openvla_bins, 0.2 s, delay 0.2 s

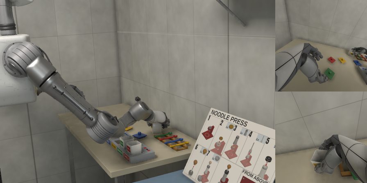R 101 170 1846, -7 50 86, 99 -8 12, 55, tips 13 14 134, 25 87 136, 7 85 136, -11 86 132. L -350 53 1999, 57 76 -32, -67 19 -72, 63, tips 12 -11 134, 24 -91 136, 7 -90 135, -11 -91 131. Base. Camera 612, -6 -98 -21

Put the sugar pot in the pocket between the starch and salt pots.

128 128 128 128 128 128 82 129 146 124 126 118 126 128 123 126 128 125 128 128 128 128 128 128 128 156 128 128 128 128 128 128 128 128 128 128 128 128 128 128 128
